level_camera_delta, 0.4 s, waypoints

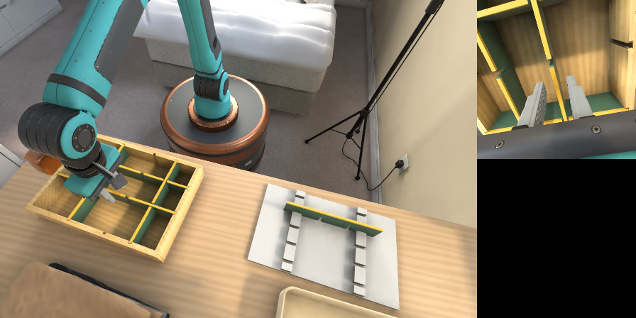R -283 547 260, 0 100 0, -31 0 -95, 29. Camera 616, 3 84 55, 100 -3 0

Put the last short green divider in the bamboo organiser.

R651467486
